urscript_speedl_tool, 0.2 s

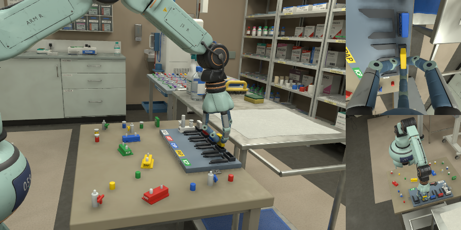R 163 312 833, 18 98 -4, 95 -19 -25, 10, tips 0 -14 146, 12 7 146, -10 6 146. Base. Camera 374, 1 28 96, 100 -4 0

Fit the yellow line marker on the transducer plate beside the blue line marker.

speedl(in_tool([0.005, -0.012, 0.005, 0.00, 0.00, 0.00]), a=5)
rq_move(255)
set_thumb([0.000, 0.000, 0.000])
set_index([0.000, 0.000, 0.000])
set_middle([0.000, 0.000, 0.000])
set_base([0.000, 0.000, 0.00])
